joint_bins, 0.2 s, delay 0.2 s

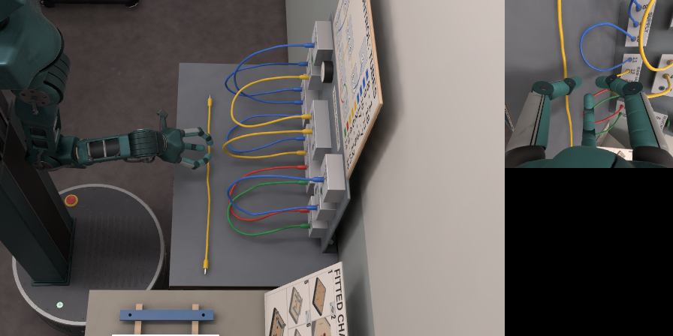R joints 6 -17 132 30 -101 16, 411 64 890, 81 21 -56, 58 -48 66, 26, tips 0 -22 153, 18 11 152, -19 11 153. Torso joints 686. Base. Camera 426 -769 2428, 7 45 -89, 100 -3 6

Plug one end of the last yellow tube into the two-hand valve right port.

113 144 109 146 120 128 46 128 128 128 128 128 128 128 128 128 128 128 128 128
